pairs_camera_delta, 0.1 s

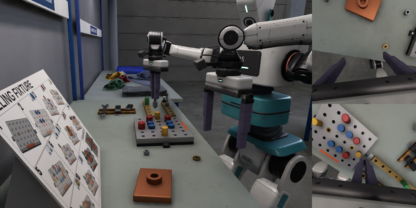R -4 -36 1115, -1 97 25, -61 -20 76, 9. L 186 84 672, -1 97 24, -43 -23 87, 128. Base. Camera 372, 2 -97 -25

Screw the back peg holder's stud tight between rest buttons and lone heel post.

R: position x=+10 y=+17 z=-57 rotation rx=+0.0 ry=-11.3 rz=-2.4 grip=-9 | L: position x=+0 y=+0 z=+0 rotation rx=+0.1 ry=+0.0 rz=+0.0 | base forward=+0 left=+0 turn_left=+0.0
